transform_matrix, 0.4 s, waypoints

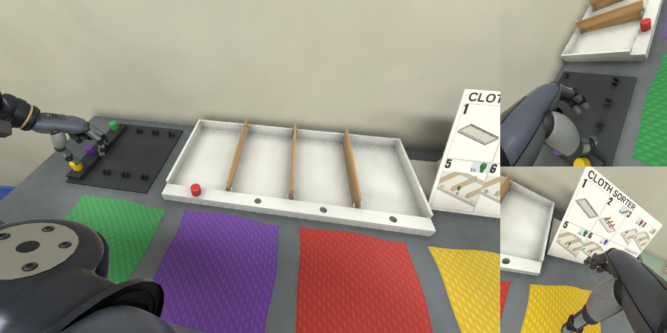R 527 -246 189, 0 0 -100, 100 0 0, 96, tips 15 -12 123, 21 106 124, 4 106 125, -13 107 122, -28 104 102. L 279 651 90, -1 -5 -100, -94 33 0, 45, tips 15 -17 124, 24 -76 125, 6 -77 125, -10 -41 66, -21 -40 59. Base. Head 32 46. Camera 119 42 519, 59 37 -72, 53 -85 0
right matrix: 0.000 1.000 -0.001 0.527 1.000 0.000 0.001 -0.246 0.001 -0.001 -1.000 0.189; gripper: 0.096; thumb: 0.015 -0.012 0.123; index: 0.021 0.106 0.124; middle: 0.004 0.106 0.125; ring: -0.013 0.107 0.122; little: -0.028 0.104 0.102
left matrix: -0.333 -0.943 -0.012 0.279 -0.942 0.333 -0.048 0.651 0.049 -0.005 -0.999 0.090; gripper: 0.045; thumb: 0.015 -0.017 0.124; index: 0.024 -0.076 0.125; middle: 0.006 -0.077 0.125; ring: -0.010 -0.041 0.066; little: -0.021 -0.040 0.059
base: 0.000 0.000 0.000
head: 0.557 0.802

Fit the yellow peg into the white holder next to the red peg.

right matrix: 0.000 1.000 -0.001 0.527 1.000 0.000 0.000 -0.246 0.000 -0.001 -1.000 0.189
left matrix: -0.231 -0.973 0.000 0.257 -0.973 0.231 -0.002 0.716 0.002 0.000 -1.000 0.083; gripper: 0.044; middle: 0.007 -0.077 0.125
head: 0.555 0.802
